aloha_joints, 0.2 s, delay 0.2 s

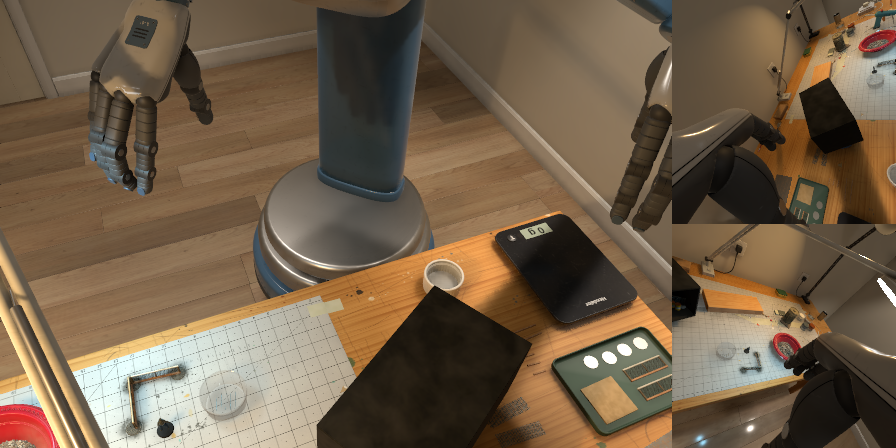R joints 95 28 -93 115 -123 86 -91, 685 11 297, 0 0 -100, 100 0 0, 136, tips 21 -15 175, 30 148 177, 6 149 178, -18 150 173, -40 147 146. L joints -11 66 41 120 72 -90 13, 541 609 355, 0 0 -100, -100 0 0, 136, tips 21 16 175, 34 -148 177, 9 -149 178, -15 -57 95, -31 -55 87. Torso joints 388. Camera 1168 475 814, -62 -27 -73, -40 91 1
[-0.189, 1.151, 0.723, 2.093, 1.251, -1.574, 0.223, 1.00, 0.021, 0.016, 0.175, 0.034, -0.148, 0.177, 0.009, -0.149, 0.178, -0.015, -0.057, 0.095, -0.031, -0.055, 0.087, 1.659, 0.489, -1.621, 2.012, -2.153, 1.506, -1.587, 1.00, 0.021, -0.015, 0.175, 0.030, 0.148, 0.177, 0.006, 0.149, 0.178, -0.018, 0.150, 0.173, -0.040, 0.147, 0.146, 0.388]

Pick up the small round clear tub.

[-0.180, 1.148, 0.660, 2.182, 1.225, -1.560, 0.361, 0.86, 0.021, 0.002, 0.176, 0.033, -0.132, 0.177, 0.009, -0.134, 0.178, -0.015, -0.056, 0.095, -0.029, -0.056, 0.086, 1.659, 0.490, -1.621, 2.013, -2.153, 1.506, -1.587, 1.00, 0.021, -0.015, 0.175, 0.030, 0.148, 0.177, 0.006, 0.149, 0.178, -0.018, 0.150, 0.173, -0.040, 0.147, 0.146, 0.388]
